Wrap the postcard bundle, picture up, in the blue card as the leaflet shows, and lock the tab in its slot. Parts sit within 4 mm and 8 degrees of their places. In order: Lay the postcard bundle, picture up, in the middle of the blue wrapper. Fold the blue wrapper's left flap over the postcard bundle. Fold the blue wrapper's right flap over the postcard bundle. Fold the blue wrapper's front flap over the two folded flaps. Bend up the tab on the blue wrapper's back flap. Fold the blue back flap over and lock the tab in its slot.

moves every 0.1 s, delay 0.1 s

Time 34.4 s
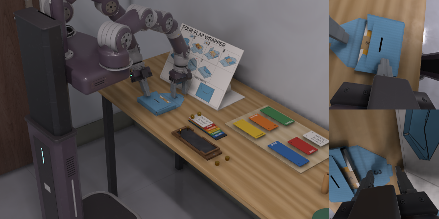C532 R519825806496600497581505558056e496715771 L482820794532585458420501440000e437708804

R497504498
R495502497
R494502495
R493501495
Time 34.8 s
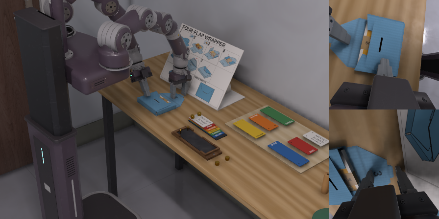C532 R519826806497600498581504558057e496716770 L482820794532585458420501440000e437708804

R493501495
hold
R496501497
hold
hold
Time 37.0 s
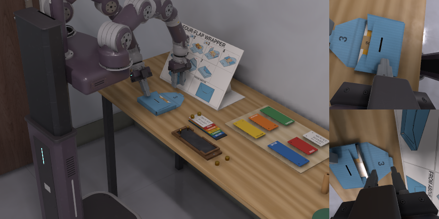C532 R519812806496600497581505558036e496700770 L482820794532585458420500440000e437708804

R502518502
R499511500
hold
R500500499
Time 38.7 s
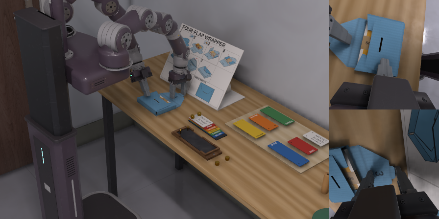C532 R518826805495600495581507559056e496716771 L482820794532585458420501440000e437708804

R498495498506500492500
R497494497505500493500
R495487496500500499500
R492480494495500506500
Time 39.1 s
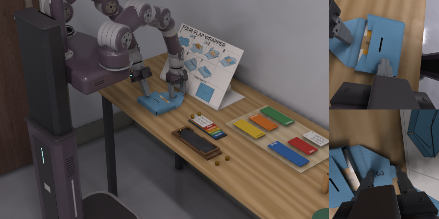C532 R518824805506600504581493558057e494709771 L482820794532585458420501440000e437708804

R489477491495499508500
R486477489496499506500
R482478486
R485480488498500502500
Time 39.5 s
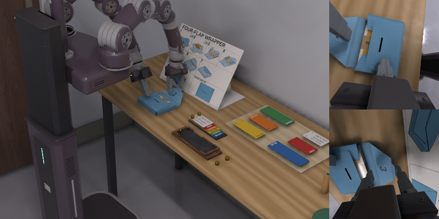C532 R515816803499600500581501559057e494700770 L482820794532585458420500440000e437708804

R504488503
R522497518499500501480
R525508519
R519516514499500501500
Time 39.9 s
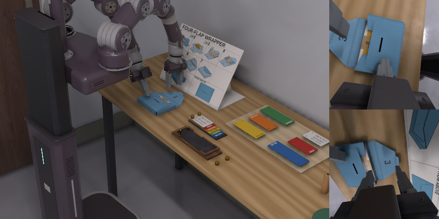C532 R515810804497600497581505559055e494697770 L482820794532585458420501440000e437708804

R509519507
R502518502
R500511500
hold
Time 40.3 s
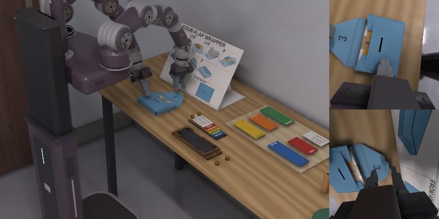C532 R521817807495600496581506559036e496709771 L482820794532585458420500440000e437708804

R500500500
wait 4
R500499500
hold
hold
hold
R499510498501501500500
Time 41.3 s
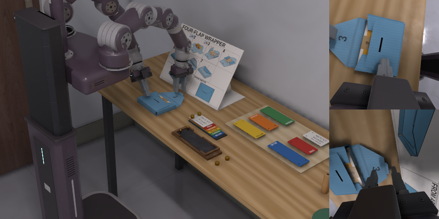C532 R521818807496600496581506559036e497710771 L482820794532585458420501440000e437708804

R498519497502501499500
R497516497503500497500
R496506497505500494500
R496502497506500491500
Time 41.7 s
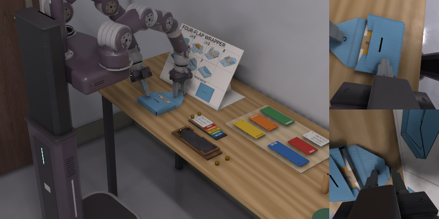C532 R520824807498600499581503559036e496714770 L482820794532585458420500440000e437708804

R497501497507500490500
R496501497505500493500
R495501497502500497500
R495501496500500501500
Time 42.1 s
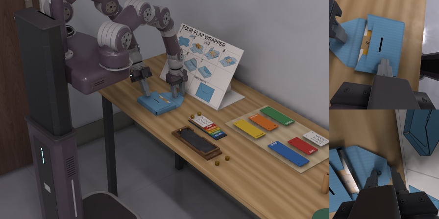C532 R519825806510599507581488558036e493709770 L482820794532585458420501440000e437708804

R494501495498500503500
R495502496495500506500
R495503496493500508500
R496502497494500507500
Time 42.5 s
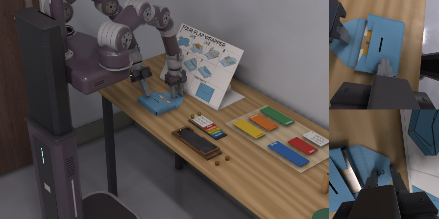C532 R517825805507600505581492558037e493710771 L482820794532585458420501440000e437708804

R497502498496500505500
R499501499498500503500
R499499499
R501493500499500501500
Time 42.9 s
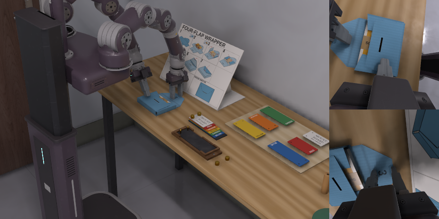C532 R517826804499600499581501558036e495712771 L482820794532585458420501440000e437708804

R503487502499500502500
R506487505497500504500
R507491506496500506500
R505500503496500506500
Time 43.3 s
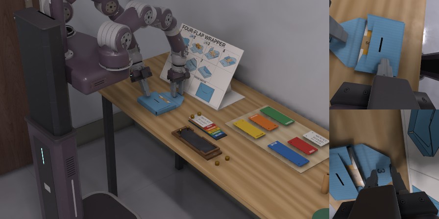C532 R518822805496600497581505558036e496711771 L482820794532585458420501440000e437708804

R501507501497500505500
R499507500
hold
hold
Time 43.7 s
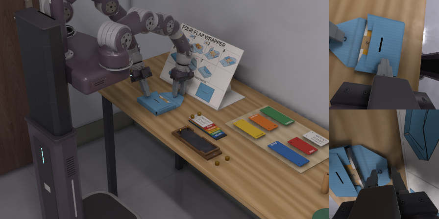C532 R519823806488599492580514558036e497718770 L482820794532585458420500440000e437708804

hold
R498503498500500498500
R497507497501499497500
R496505497
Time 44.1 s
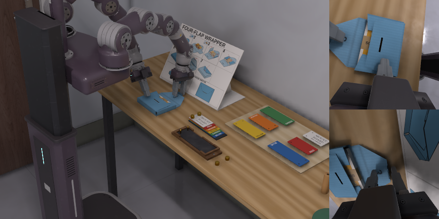C532 R519824806490599493581513558036e497718770 L482820794532585458420501440000e437708804

R496500497
R497496498501500498500
R497492497502500497500
R494483495501500499500
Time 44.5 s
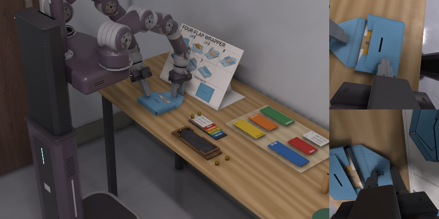C532 R518825805493600494580510559037e496716771 L482820794532585458420501440000e437708804

R491474493499500501500
R485471488499500501500
R479472484500500499500
R474477479501500499500
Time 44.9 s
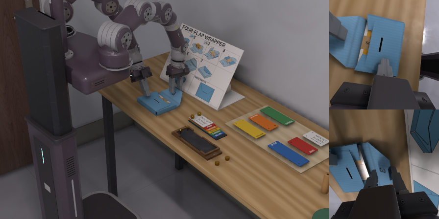C532 R514815803494600496581508558037e495702771 L482820794532585458420500440000e437708804

R470482476500500499500
R469490476
R471498478
R475505481
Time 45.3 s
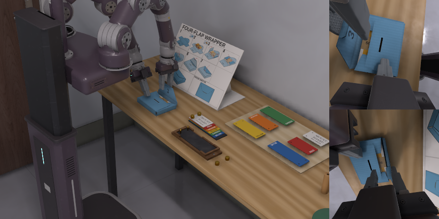C532 R502807794497600497581505558036e489688769 L482820794532585458420501440000e437709804

R481510484500500500500
R488515490
R494518495501500499497
R498517498
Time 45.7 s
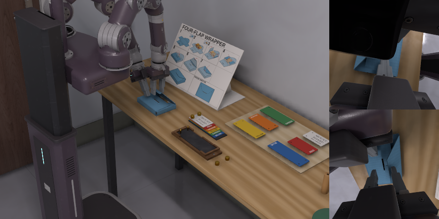C532 R493811788497600497581504558036e485689769 L482820794532585458420501440000e437708804

R501513500501500498497
R503508502
R504504503501500498500
R506503505
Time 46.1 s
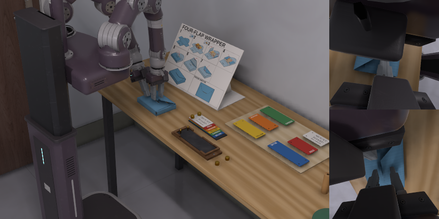C532 R493817787499600499581502558030e485694770 L482820794532585458420501440000e437708804

R507502505
R506501504
R504501503
R503501502
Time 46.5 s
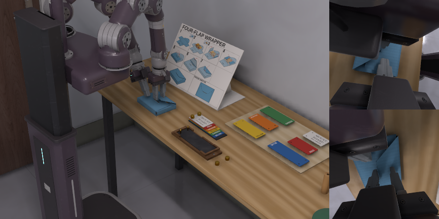C532 R496818789500600499581500558030e486695771 L482820794532585458420501440000e437708804

hold
hold
hold
R499501499
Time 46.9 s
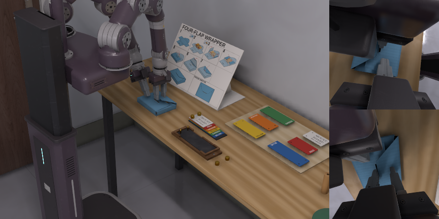C532 R497818790500600499581500558030e486695771 L482820794532585458420501440000e437708804

R498502498
R498501498
R499501499
R499502499
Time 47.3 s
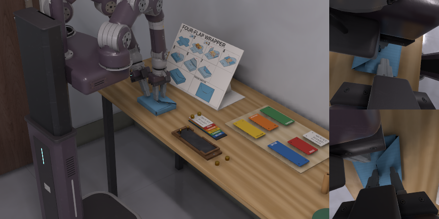C532 R496819789500600500581500558030e486696771 L482820794532585458420501440000e437708804

R499503499
R500504499
R500504499
R499504499
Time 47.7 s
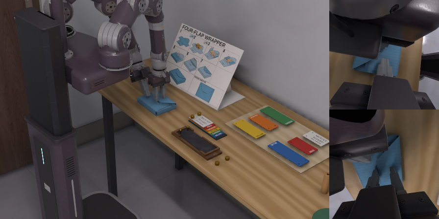C532 R496820789500600500581500558030e486697771 L482820794532585458420501440000e437708804

R499505499500500500500
hold
hold
R500498499
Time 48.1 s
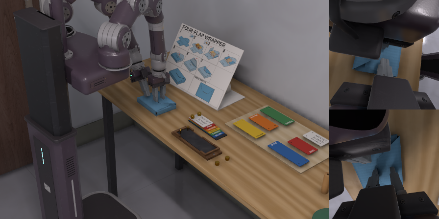C532 R496820789501600500581499558030e486697771 L482820794532585458420501440000e438709804

R500491500499500501500
R502483502498500503500
R503479503497500504500
R502486501
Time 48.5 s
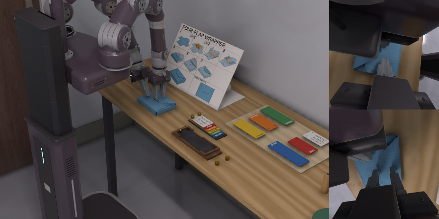C532 R496817789499600499581502559030e486694770 L482820794532585458420501440000e437708804

R501495500499500501500
hold
hold
R500487498 L498495499
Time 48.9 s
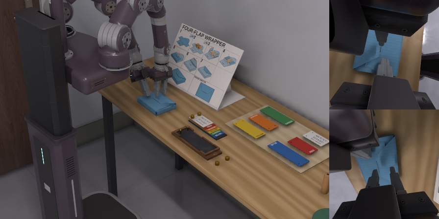C532 R497813790496600497581505558030e487691770 L482820794532585458420501440000e437708804

R502475496 L496484501
R507468490 L492470508
R511468482 L486463516
R515473476 L482465522
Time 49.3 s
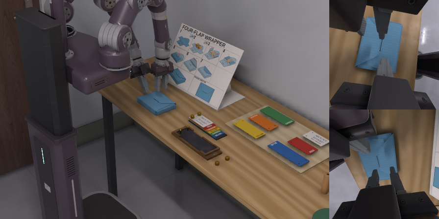C532 R499804788496600497581505558030e487683767 L481813796532585458420501440000e435702804

R517481475 L482471523
R512490485 L488483515
R505497495
hold
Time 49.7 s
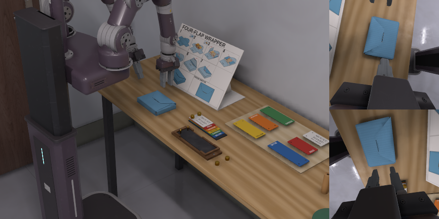C532 R505796779496600497581505558030e491674760 L474801805532585458420501440000e430691809

R499500499
hold
hold
L499499499
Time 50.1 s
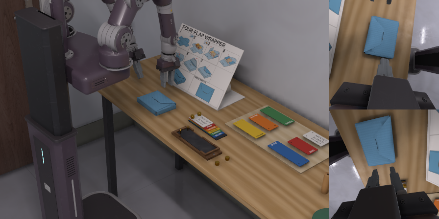C532 R505796779496600497581505558030e491674760 L474801805532585458420500440000e430691809

R499500498 L499499499
L499499499
hold
hold
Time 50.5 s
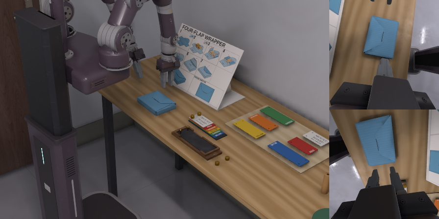C532 R505796778496600497581505558030e491674760 L474801805532585458420500440000e430691809

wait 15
R500499500500500500540 L499499499500500500540
R500499500500500500540 L499499499500500500540
R499499499500500500540 L500499499500500500540
R499499499500500500523 L500499499500500500540
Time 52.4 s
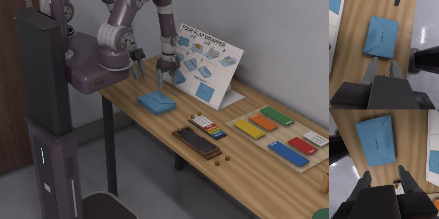C532 R505796779496600496581505558070e491674760 L474801805532585458420500440043e430691809

L499499499500500500540
L499500500500500500522
hold
hold
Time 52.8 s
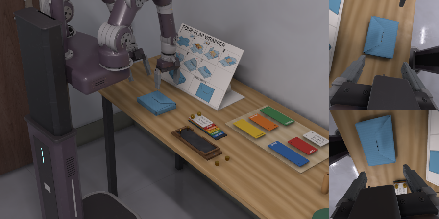C532 R505796779496600496581505558094e491674760 L474801805531585458420500440094e430691809

hold
hold
hold
hold
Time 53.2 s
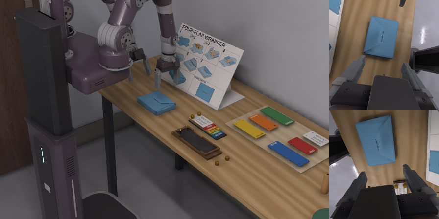C532 R505796779496600496581505558094e491674760 L474801805531585458420500440094e430691809

hold
hold
hold
hold
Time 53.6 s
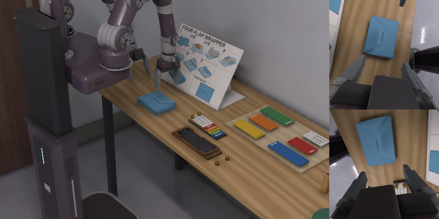C532 R505796779496600496581505558094e491674760 L474801805532585458420500440094e430691809

done
